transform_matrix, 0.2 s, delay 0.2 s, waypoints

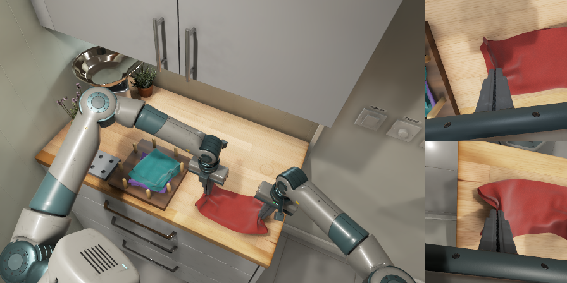R 542 -255 72, 1 14 -99, 0 99 14, 2. L 549 -41 57, 1 -3 -100, -2 -100 3, 2. Base. Camera 17 -230 1092, 57 20 -79, 41 -91 6
right matrix: -1.000 -0.002 0.013 0.542 0.000 0.990 0.142 -0.255 -0.013 0.142 -0.990 0.072; gripper: 0.002
left matrix: 1.000 -0.017 0.010 0.549 -0.017 -0.999 -0.032 -0.041 0.010 0.032 -0.999 0.057; gripper: 0.002
base: 0.000 0.000 0.000

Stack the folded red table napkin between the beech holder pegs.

right matrix: -1.000 -0.006 0.007 0.543 -0.005 0.991 0.135 -0.256 -0.007 0.135 -0.991 0.072; gripper: 0.000
left matrix: 1.000 -0.014 0.011 0.551 -0.014 -0.999 -0.032 -0.040 0.011 0.032 -0.999 0.021; gripper: 0.000
base: 0.000 0.000 -0.001
